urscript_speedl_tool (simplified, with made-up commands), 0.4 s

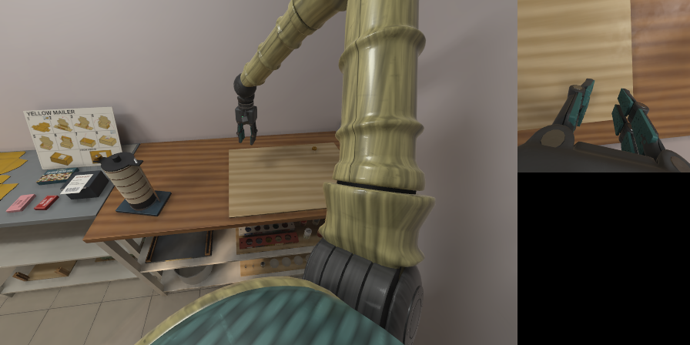R -53 472 738, -1 100 0, -95 -1 30, 43. Base. Head -44 43. Camera 677, 0 68 73, 100 0 0

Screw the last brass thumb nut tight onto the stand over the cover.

speedl(in_tool([-0.157, -0.174, 0.067, -0.01, -0.01, -0.55]), a=5)
rq_move(158)
set_base([0.000, 0.000, 0.000])
set_head([0.00, 0.00])
